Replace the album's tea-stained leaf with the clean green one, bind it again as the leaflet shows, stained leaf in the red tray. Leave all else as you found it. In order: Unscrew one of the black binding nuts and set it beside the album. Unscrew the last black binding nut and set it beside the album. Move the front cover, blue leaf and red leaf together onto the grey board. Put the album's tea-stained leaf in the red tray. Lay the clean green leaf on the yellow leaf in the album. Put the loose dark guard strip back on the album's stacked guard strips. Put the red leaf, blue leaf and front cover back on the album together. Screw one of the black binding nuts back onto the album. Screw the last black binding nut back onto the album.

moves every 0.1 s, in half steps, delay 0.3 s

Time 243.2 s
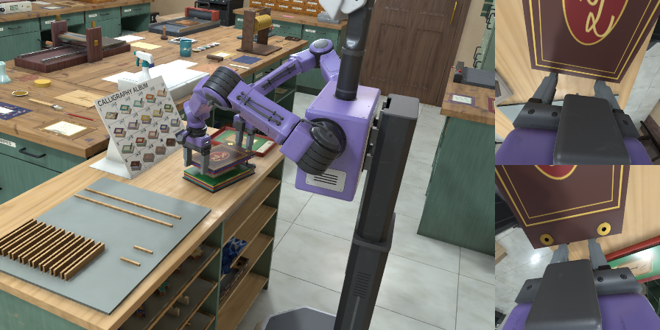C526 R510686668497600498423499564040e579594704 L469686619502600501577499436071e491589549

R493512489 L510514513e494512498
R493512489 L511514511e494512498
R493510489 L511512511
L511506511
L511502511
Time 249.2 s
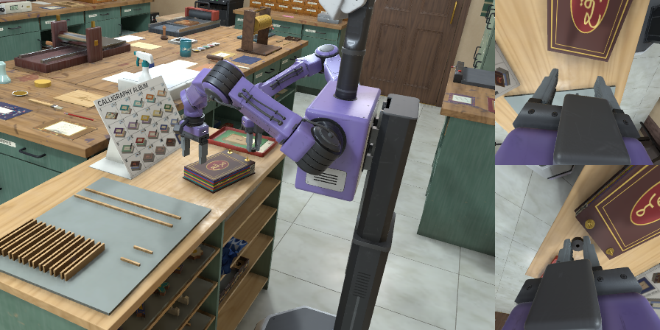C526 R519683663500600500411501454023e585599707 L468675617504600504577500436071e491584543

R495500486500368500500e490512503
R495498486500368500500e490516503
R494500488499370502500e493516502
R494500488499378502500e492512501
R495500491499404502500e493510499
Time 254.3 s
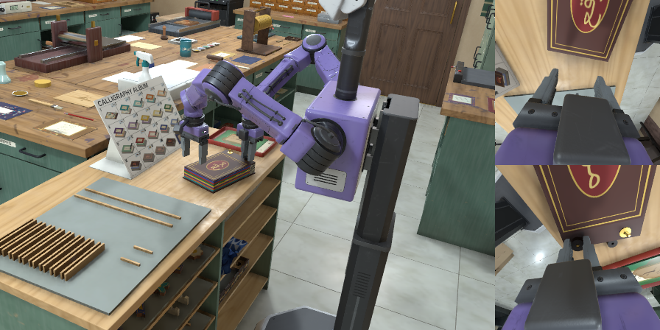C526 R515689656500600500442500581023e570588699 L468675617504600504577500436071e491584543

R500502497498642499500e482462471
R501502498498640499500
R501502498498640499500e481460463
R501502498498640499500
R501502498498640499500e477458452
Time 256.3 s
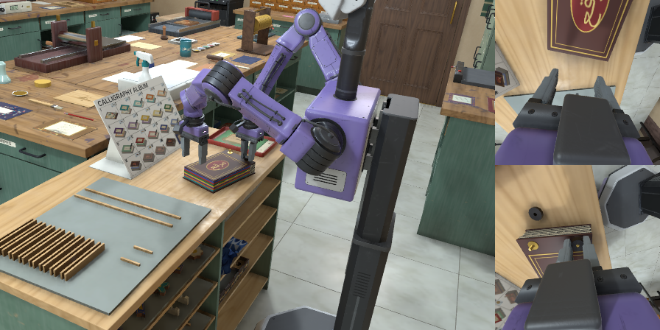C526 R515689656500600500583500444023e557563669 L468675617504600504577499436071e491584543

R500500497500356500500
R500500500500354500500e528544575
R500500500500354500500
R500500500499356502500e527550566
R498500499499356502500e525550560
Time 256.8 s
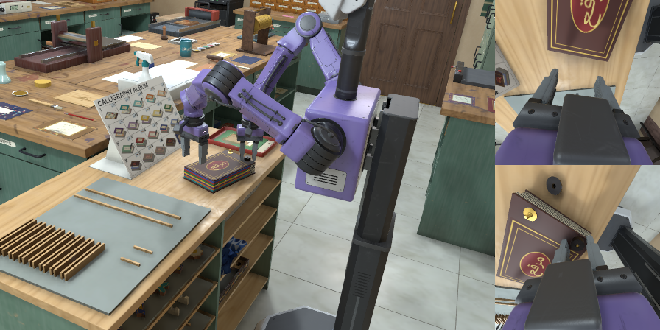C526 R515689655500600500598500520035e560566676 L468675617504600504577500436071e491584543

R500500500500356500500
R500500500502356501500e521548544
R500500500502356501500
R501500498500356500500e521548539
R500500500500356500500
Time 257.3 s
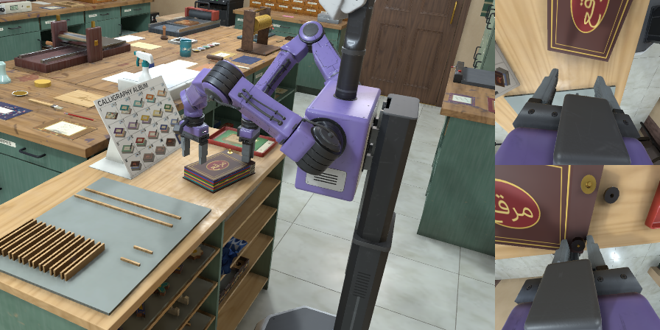C526 R515689656500600500515500599035e566579692 L468675617504600504577500436071e491584543

R500500500500356500500e517544531
R500500500499356502500
R500500500500356500500
R500500500500356500500e511536519
R500500500500354500500
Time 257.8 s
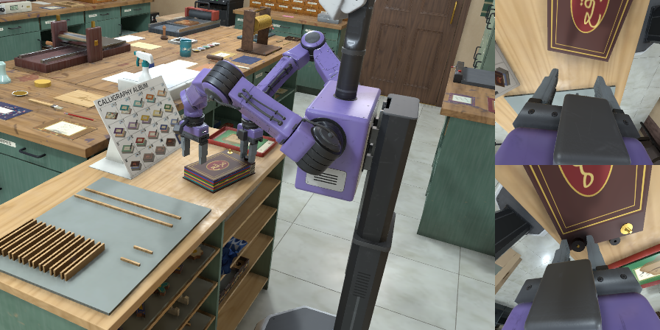C526 R515689655500600500418500558035e570589699 L468675617504600504577500436071e491584543

R500500500499354502500
R500500500499354502500e510532513
R500500500499356502500
R500500500500356500500
R500500500500356503500e509522507
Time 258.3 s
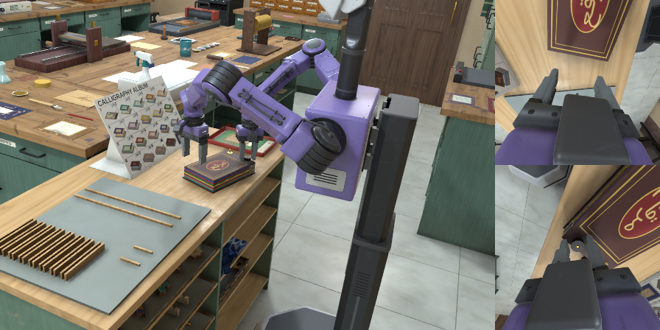C526 R515689656501600500407500462035e572594702 L468675617504600504577499436071e491584543

R501500498500356503500
R501500498499356502500e511526509
R500500500500354500500
R500500500500354500500e505526506
R500500500500372500500
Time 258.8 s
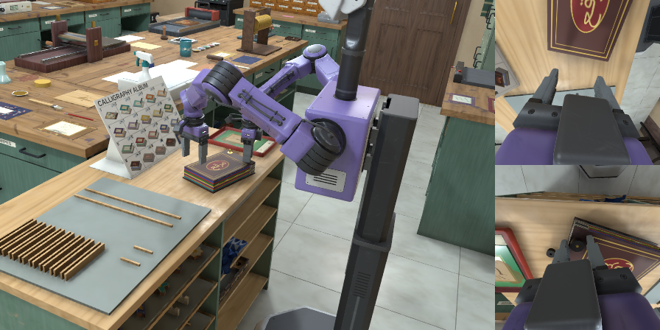C526 R515689655500600500492500400035e574600704 L468675617504600504577499436071e491584543

R500500500500454500500 L500500500
R500500500500548500465
R498500499500618500500e495486496
R501500498500640500500
R500500497500644500500
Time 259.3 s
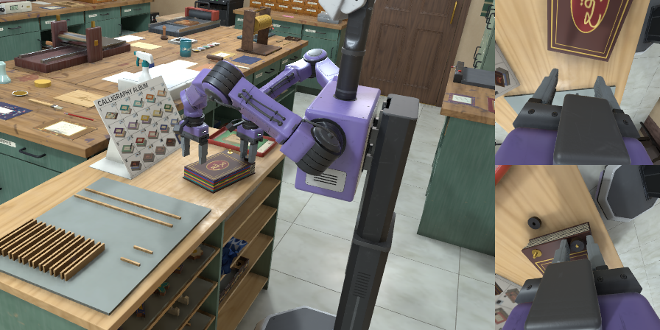C526 R515689655500600500566500425035e575604705 L468675617504600504577499436071e491584543

R500500497500644500500e492480494
R500500497500644500500
R500500497500644500500
R500500497498644499500e491472488
R500500497498646499500e491474488
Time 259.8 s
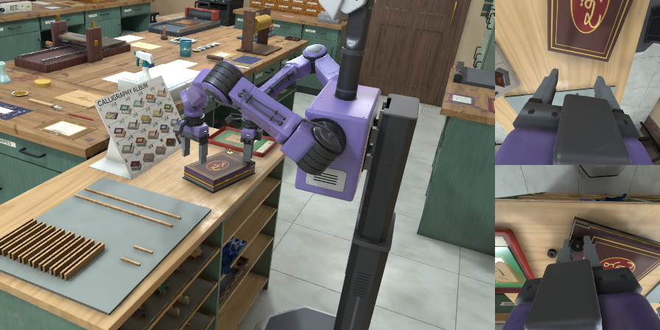C526 R515690656500600500458500409025e573599704 L468675617504600503577499436071e491584543

R500500497498646499500
R500500497498644499500e488472486
R500500497498644499500
R500500497498644499500e488470483
R500500497498644499500e486466479
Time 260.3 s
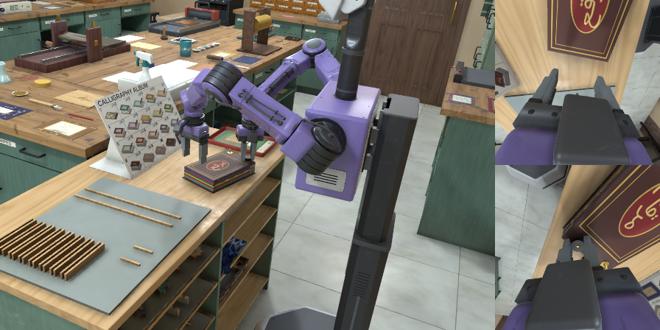C526 R515690656500600500401500486025e572594702 L468675617504600504577499436071e491584543

R500500497500644497500e484468478
R500500497500644497500
R500500497498644499500e482462471
R500500497498644499500
R500500497498644499500e481458465
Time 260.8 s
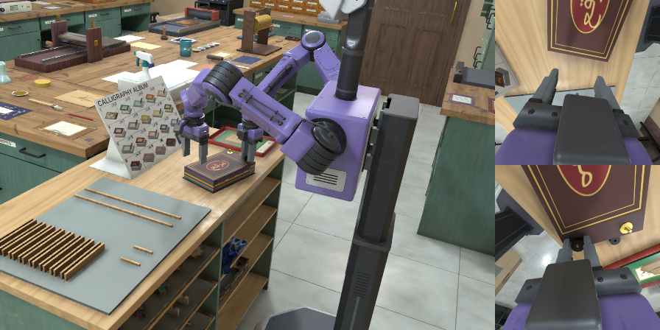C526 R515690656500600500452500588025e569585697 L468675617504600503577499436071e491584543

R500500497498644499500e479456458
R500500497500644500500e479458456
R500500497500644500500
R500500497500644500500e474456442
R500500497500644500500
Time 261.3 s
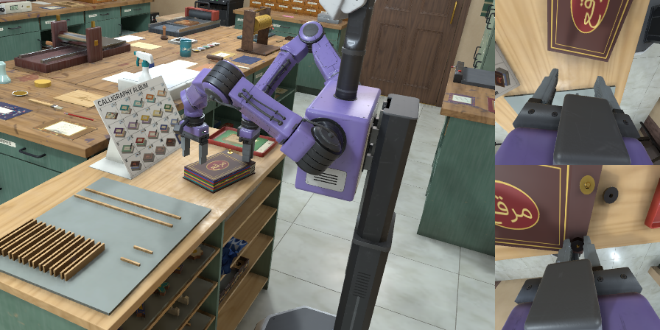C526 R515690656500600500547500588025e565577690 L468675617504600503577499436071e491584543

R500500497498644499500e471460432
R500502497500644497500e472462428
R500502497501636498500
R500500497501596498500
hold
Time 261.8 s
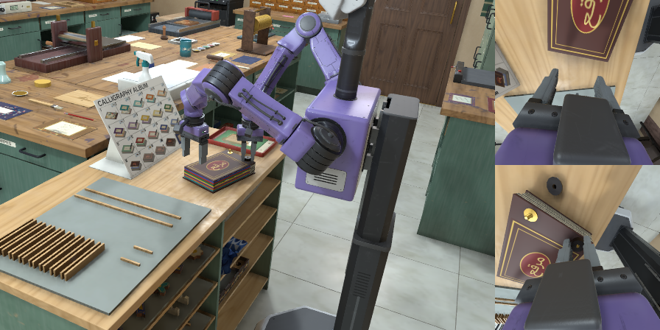C526 R515690656500600499599500487025e559565674 L468675617504600503577499436071e491584543

hold
hold
R500500497500450500510
R500500497500402500500
R501500498500362500500e523532571
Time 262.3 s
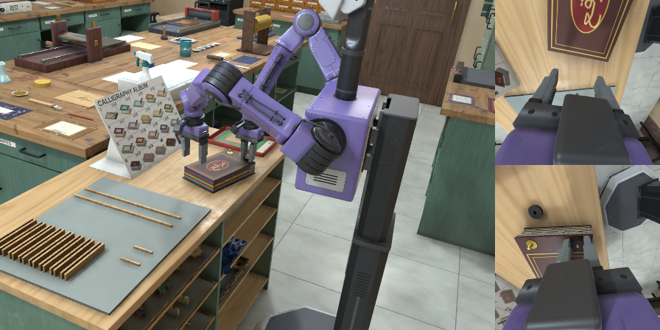C526 R515690656500600500585500447025e556563667 L468675617504600503577499436071e491584543

R500500500499356502500
R502500501499356502500e530546579
R500500500499356502500
R500500500502356501500e525550565
R498500499502356501500
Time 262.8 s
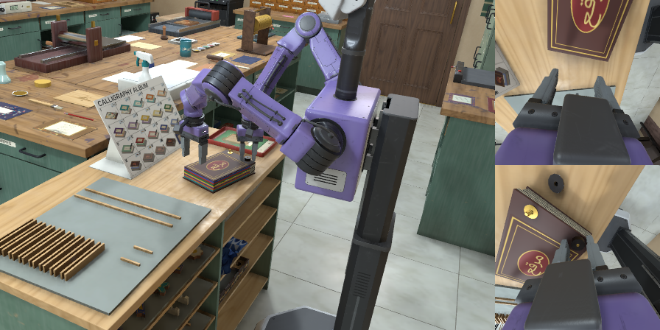C526 R515690655500600500597500524035e559567677 L468675617504600504577500436071e491584543

R500500500502356501500e524550551
R500500500500356500500
R500500500500356500500e521550542
R500498500500356500500
R500500500500356500500e518542532
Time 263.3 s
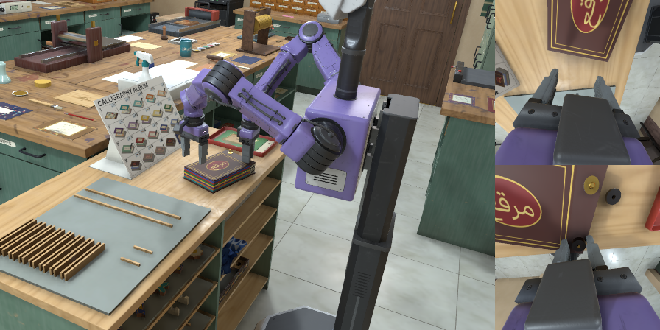C526 R515690655500600500522500597035e565577690 L468675617504600504577499436071e491584543

R500500500502356501500
R500500500502356501500e516540525
R500500500502356501500
R500500500500356500500
R500500500500356500500e512532517
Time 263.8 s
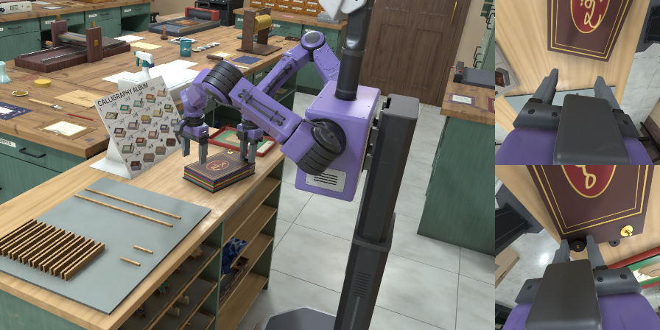C526 R515690655500600500423500564035e569587698 L468675617504600504577499436071e491584543

R500500500499356502500
R500500500499356502500
R500500500500356500500e510528513
R500498500502356501500
R500500500502356501500
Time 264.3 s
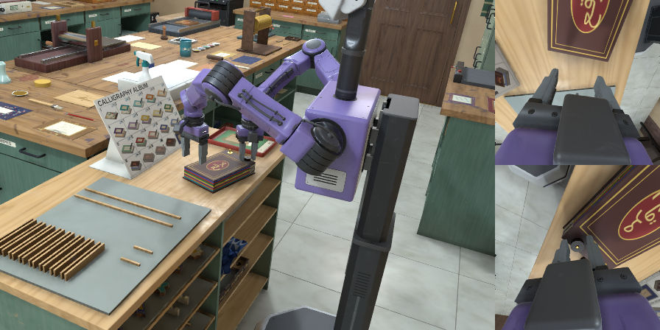C526 R515690655500600500408500460035e572594702 L468675617504600504577500436071e491584543

R500500500500356500500e510522510
R500500500500356500500
R502500501500356500500
R500500500499356502500e511520509
R500498500499372502500
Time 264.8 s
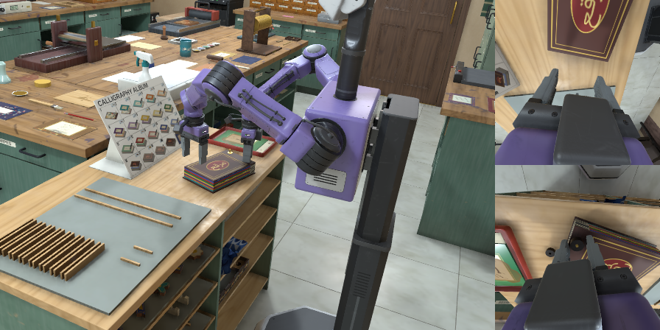C526 R515690655500600500494500400035e573600704 L468675617504600504577500436071e491584543

R501500498500454500500
R500500500500548500465e498496499
R500500500500620500500
R500500500500642500500
R500500500500646500500e493478492
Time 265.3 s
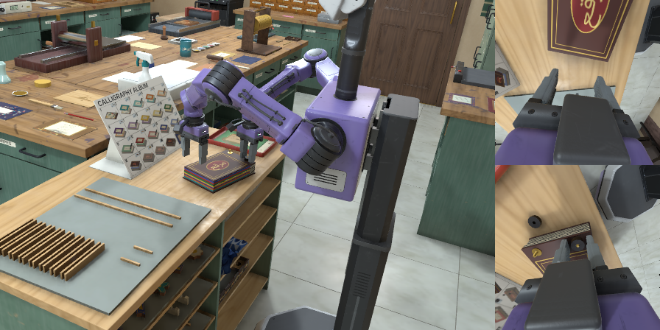C526 R515689655500600500567500426035e575604706 L468675617504600504577499436071e491584543

R501500498498644499500
R500500497498646499500e492484494
R500500497498644499500
R500500497498646499500
R500500497498644499500e491474488
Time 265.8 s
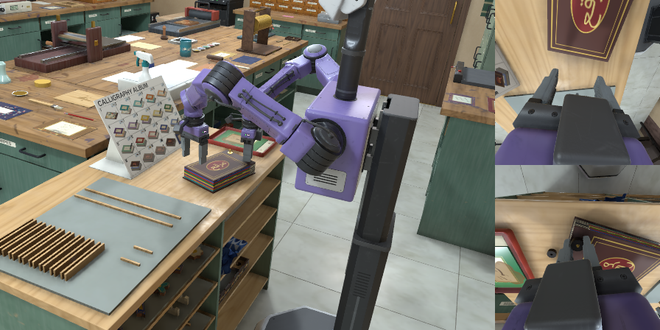C526 R515690655500600500469500405023e574600704 L468675617504600504577499436071e491584543

R500500497498646499500
R500500497498646499500e490476487
R500500497498646499500
R500500497498644499500e488470483
R500500497498644499500
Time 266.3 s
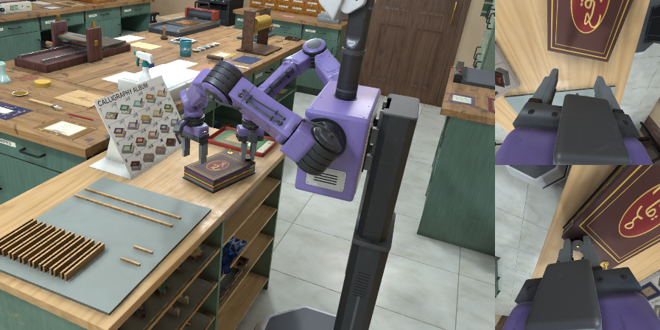C526 R515690656500600500401500486023e572594702 L468675617504600504577499436071e491584543

R500500497498644499500e486466479
R500500497498646499500
R500500497498646499500e484462472
R500500497498646499500
R500500497498646499500e481460465
